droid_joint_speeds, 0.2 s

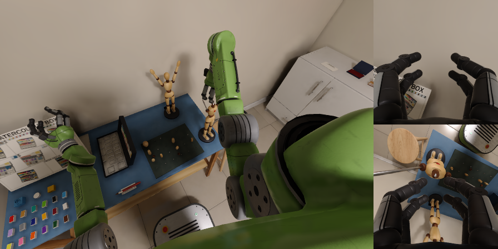R joints 18 5 86 24 114 155 -25, 534 -341 1096, 0 0 -100, -53 85 0, 28, tips 18 -22 146, 18 22 147, -18 22 146, -18 -22 146. L joints 10 -32 78 36 -141 -31 -99, 656 357 1142, 88 39 27, 32 -91 25, 51, tips 19 34 147, 18 -34 146, -18 -34 147, -18 34 146. Torso joints 792. Base. Head -23 56. Camera 99 -28 1627, 52 -22 -83, -39 -92 0

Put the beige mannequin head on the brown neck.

[-0.15, 0.62, -0.63, -0.14, 0.30, -0.35, 0.23, 0.78, 0.000, 0.000, 0.000, 0.000, 0.000, 0.000, 0.000, 0.000, 0.000, 0.000, 0.000, 0.000, 0.00, 0.06, -0.07, -0.03, -0.02, -0.03, 0.04, 0.59, 0.000, 0.000, 0.000, 0.000, 0.000, 0.000, 0.000, 0.000, 0.000, 0.000, 0.000, 0.000, 0.016, 0.000, 0.000, 0.00, 0.00, 0.00]
